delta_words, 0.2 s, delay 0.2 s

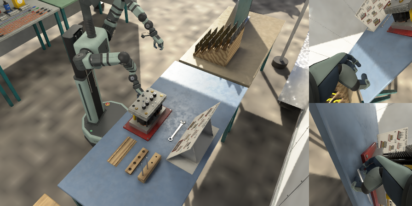R -124 1429 1328, -18 92 -36, 90 0 -43, 11, tips 14 22 90, 14 56 91, 5 37 62, -8 33 56. L 15 1146 1629, 0 100 0, -82 1 57, 14, tips 14 -21 90, 14 -59 91, 5 -36 62, -8 -34 56. Base. Camera 1428, -1 74 68, 100 1 0

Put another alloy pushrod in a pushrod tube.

R down 2 near 1 tipaway 0 close 7t500505500i500495500m500500500r500500500 L right 1 tipaway 0 close 1t500500500i500501500m500500500r500500500 B500500500
